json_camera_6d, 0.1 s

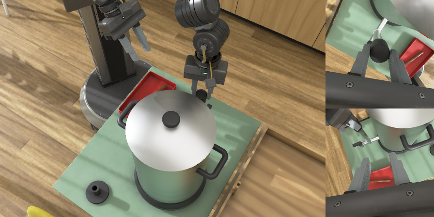R -60 -152 878, 44 74 51, -67 65 -37, 34. L 114 -45 962, -2 62 78, -98 -19 12, 33. Camera 1108, -2 -50 -86
{"right": {"position": [-0.060, -0.152, 0.878], "rotation": [0.603, 0.178, -0.778, -0.666, 0.649, -0.368], "gripper": 0.034}, "left": {"position": [0.114, -0.045, 0.962], "rotation": [-0.221, 0.762, -0.609, -0.975, -0.186, 0.121], "gripper": 0.033}}

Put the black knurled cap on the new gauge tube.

{"right": {"position": [-0.060, -0.152, 0.878], "rotation": [0.603, 0.180, -0.777, -0.667, 0.648, -0.368], "gripper": 0.034}, "left": {"position": [0.114, -0.040, 0.971], "rotation": [-0.221, 0.761, -0.610, -0.975, -0.185, 0.122], "gripper": 0.024}}
